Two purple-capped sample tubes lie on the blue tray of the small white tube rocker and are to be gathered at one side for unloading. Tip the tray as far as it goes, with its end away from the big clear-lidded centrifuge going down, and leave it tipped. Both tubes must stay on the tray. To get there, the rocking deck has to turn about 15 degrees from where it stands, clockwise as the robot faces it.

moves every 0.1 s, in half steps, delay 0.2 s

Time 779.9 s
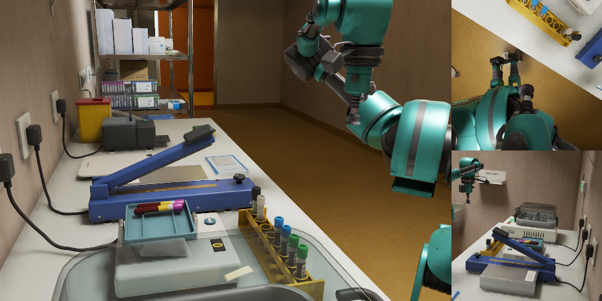C517 R556535406500600500414500552040e549511473

hold
R488502500499504502500
R469504500499510502500
R447506498500516504500
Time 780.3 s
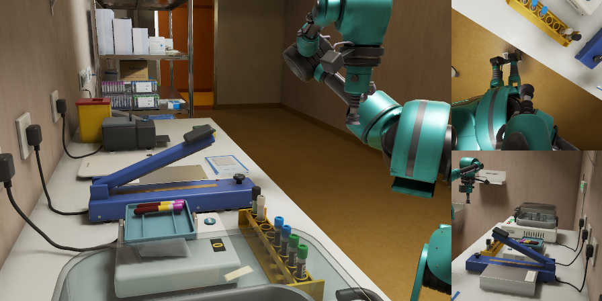C517 R555535406500600500415500552040e549511473

R431506497498522506500
R419508497497526508500e494504498
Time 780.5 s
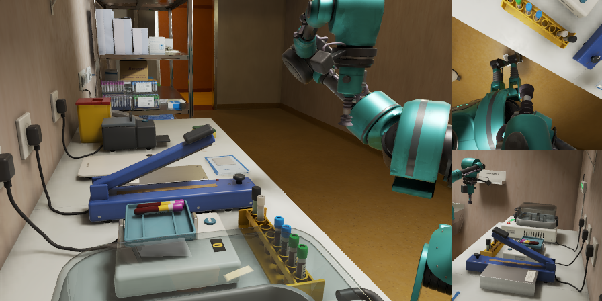C517 R551535406499600499417500556040e549512473

R408512496496530510500e494500494
R402514495496532510500e489502491
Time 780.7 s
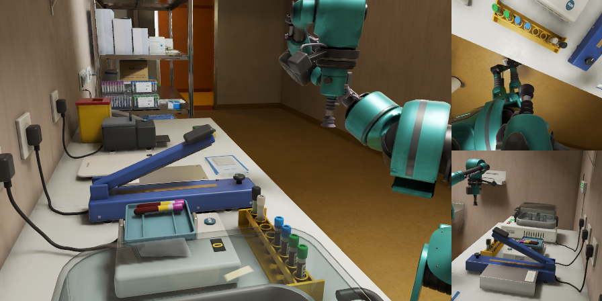C517 R543536405497600499423498563040e547513473

R399516495495532508500e485502486
R399518495495532508500
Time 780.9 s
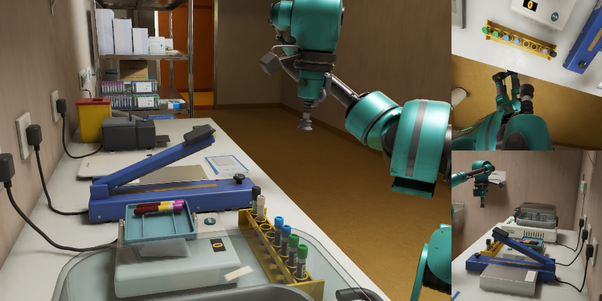C517 R532538405493600498431497572040e546513472

R399518495495534508500
R400520494496534507500
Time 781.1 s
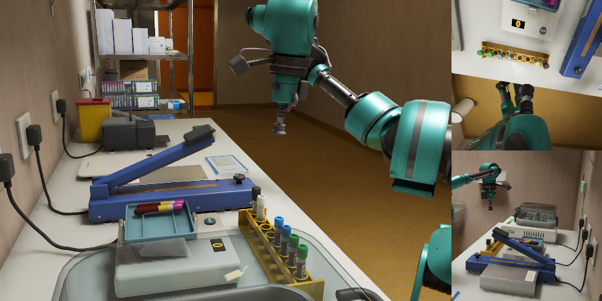C517 R521539405491600497440497580040e545513471

R402522495494532506500
R402526495493532507500
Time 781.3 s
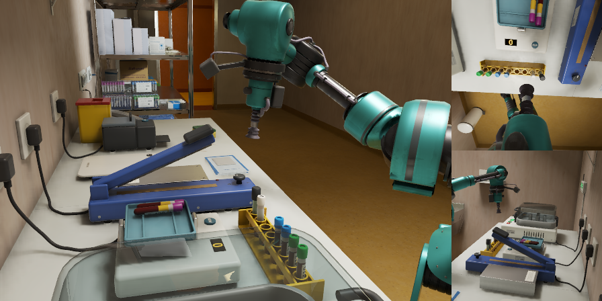C517 R510542404488599497451497587040e542514469

R402528495493532507500
R404532494494532506500
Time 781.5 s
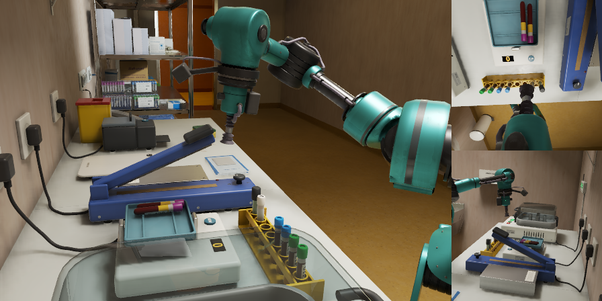C517 R499544404486599497462498593040e539514466

R404534494492532505500
R406538495492532505500
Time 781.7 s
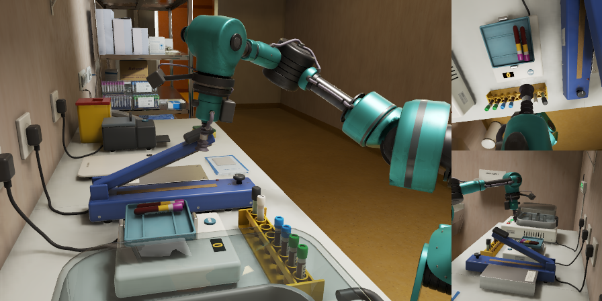C517 R489547403484599496474499597040e536515462

R411544496493530503500
R421546495493528503500
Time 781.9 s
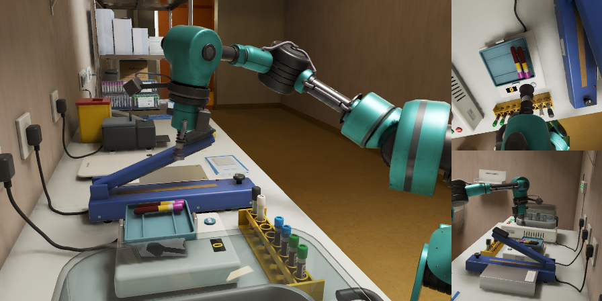C517 R478551403482598496486502599040e533516458

R432544495493526503500
R447538495494520501500
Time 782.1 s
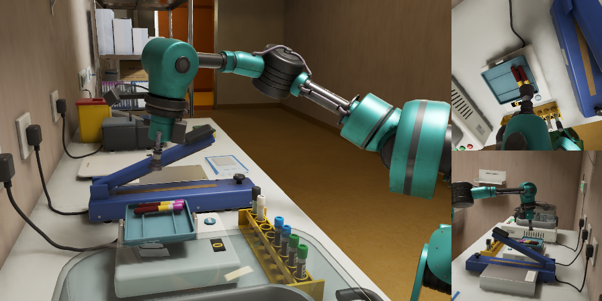C517 R469557402482598496497504600040e529518453

R460534496494516501500
R472526496496512502500
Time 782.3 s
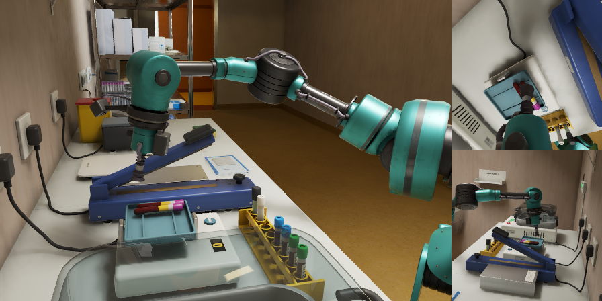C517 R462561402481598496507506600040e526520449

R482518498499508502500
R489510498499504502500
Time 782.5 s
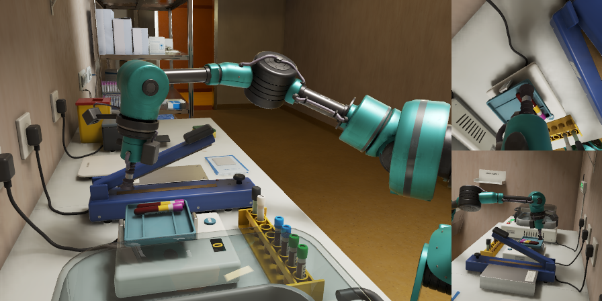C517 R458565402480598495512507599040e524521445

R496504500
hold
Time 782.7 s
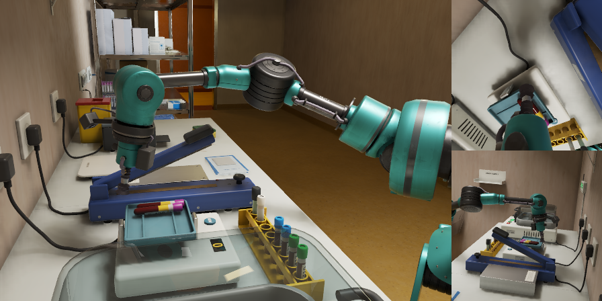C517 R456566401480598496514507599040e523522444

hold
R501510498
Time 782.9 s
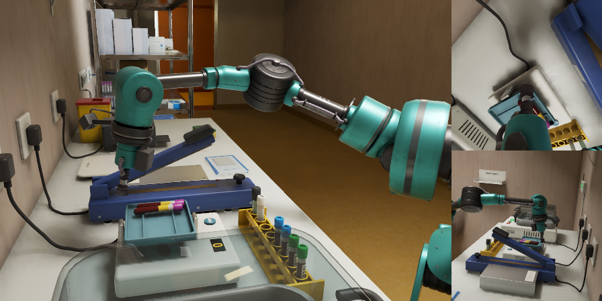C517 R456567401479598495515508599040e523523444

R501518498
R501520498
R503518499
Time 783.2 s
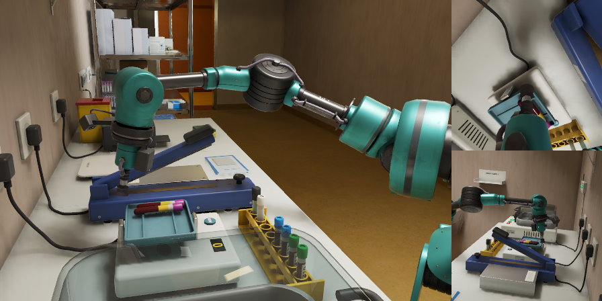C517 R456567401479598495515508599040e523523444

R500516500
R500512500
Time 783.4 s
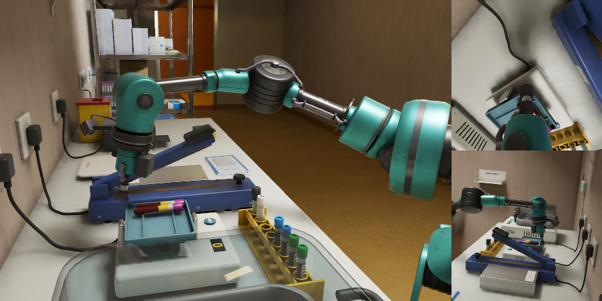C517 R456570401479598495515508599040e523524444

R500510500
R500510500
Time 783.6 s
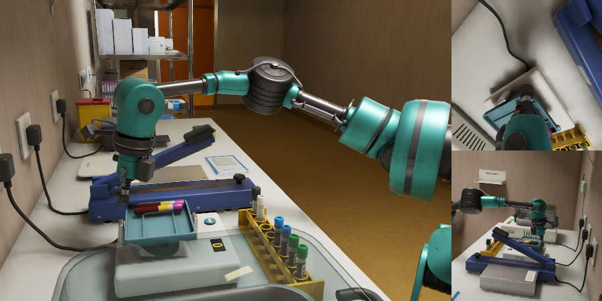C517 R456572401479598495515508599040e523524444

R500512500
R500512500
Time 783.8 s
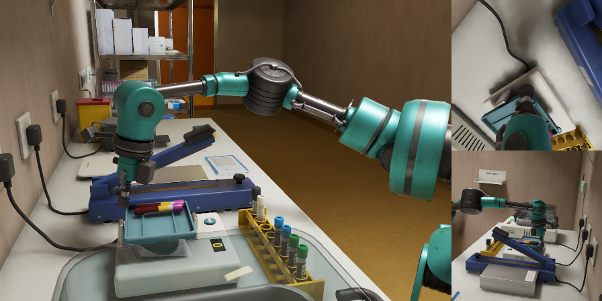C517 R456573401479598495515508599040e522525445

R500512500
R500512500
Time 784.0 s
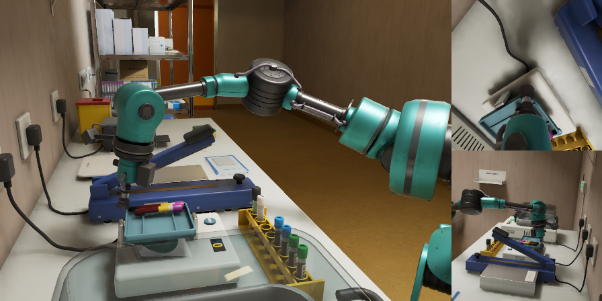C517 R456574401479598495515508599040e522525445

R500512500
R500510500
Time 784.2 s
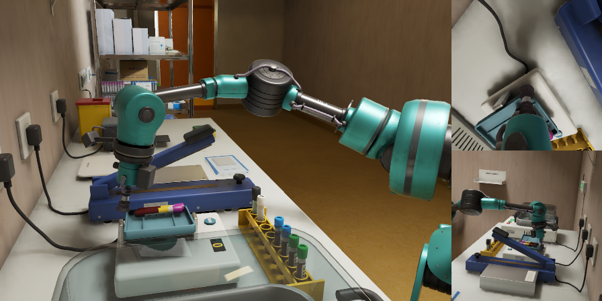C517 R456575401479598495515508599040e522526445

R500508500
hold
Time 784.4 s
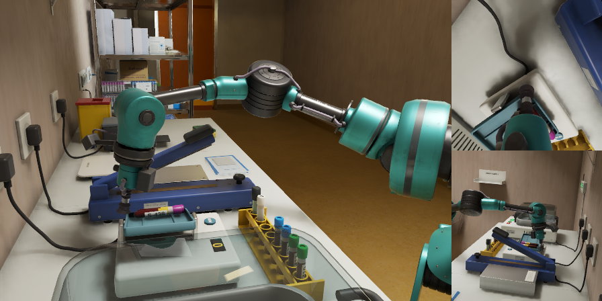C517 R456576401479598495515508599040e522526445

hold
hold
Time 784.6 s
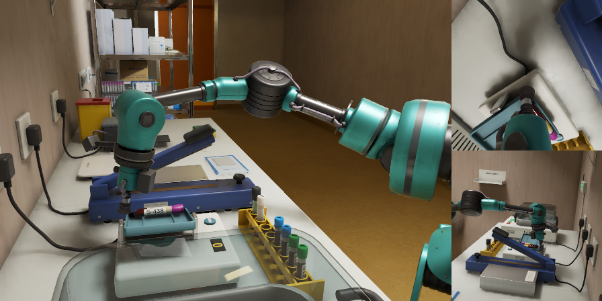C517 R456577401479598495515508599040e522526445

R500488500
R501470498
R503450499
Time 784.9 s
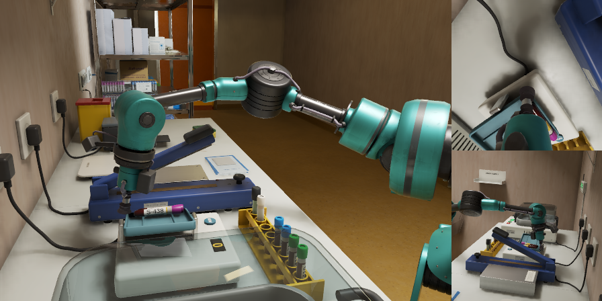C517 R456577401479598495515508599040e522526445

R506434502
R512422503
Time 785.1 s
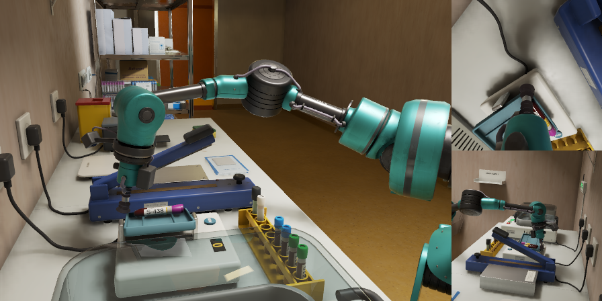C517 R456574401480598495515508599040e522525445

R517420503
R521428504
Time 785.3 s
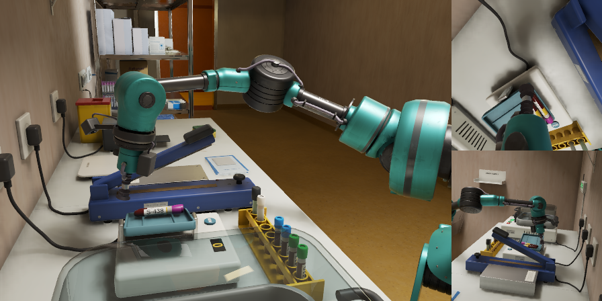C517 R457567401479598495515508599040e523522445

R521442504
R518458505
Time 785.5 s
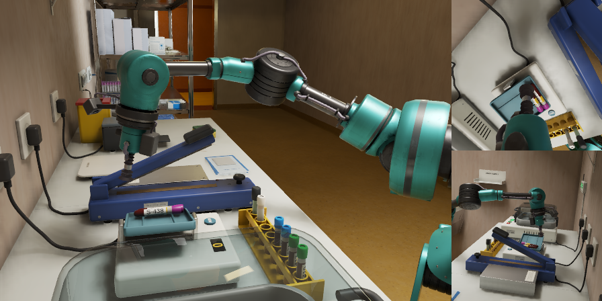C517 R459558402479598495515508599040e525519445

R515472502
R509484501
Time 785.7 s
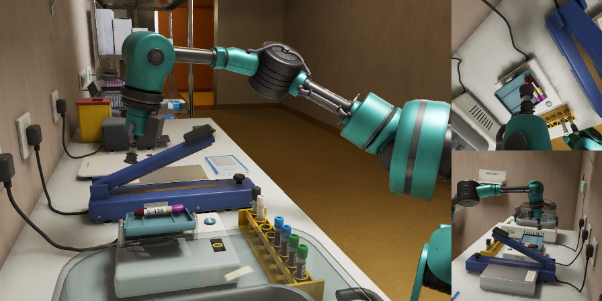C517 R461551402479598495515508599040e527516446

hold
hold
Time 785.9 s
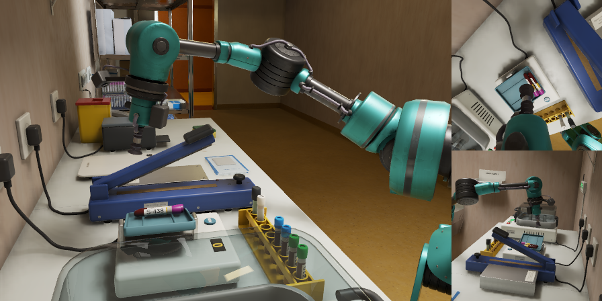C517 R463548403479598495515508599040e528515446

hold
hold
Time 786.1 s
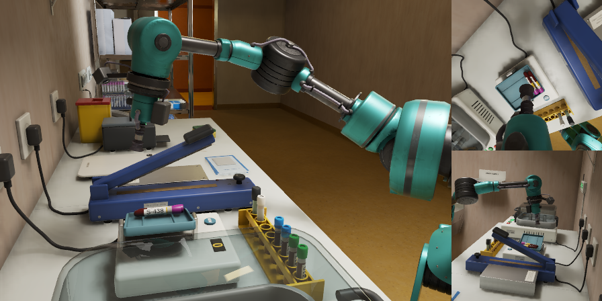C517 R464547403479598495515508599040e528514446

hold
hold
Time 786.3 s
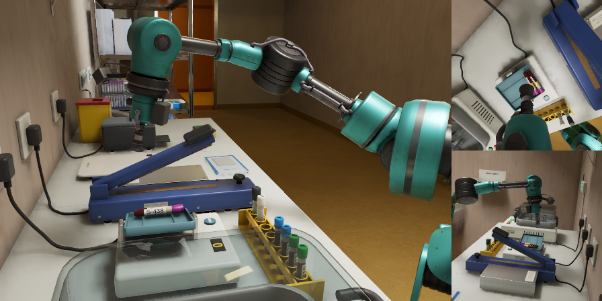C517 R463547403479598495515508599040e528514446

hold
hold
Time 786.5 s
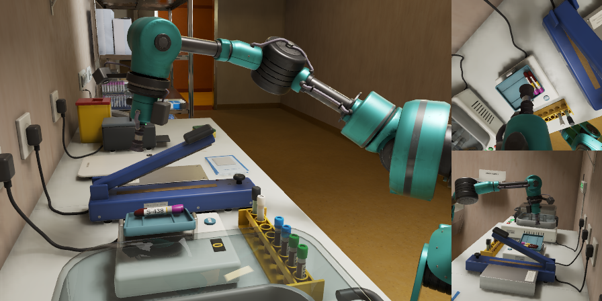C517 R463547403479598495515508599040e528514446

hold
hold
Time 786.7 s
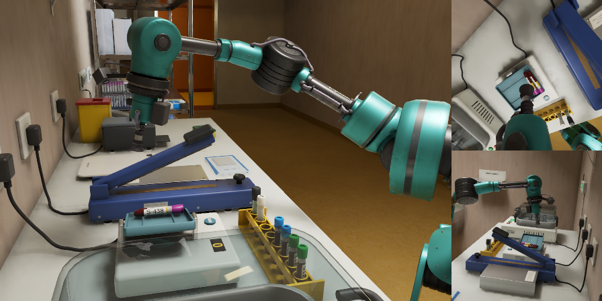C517 R463547403479598495515508599040e528514446

done
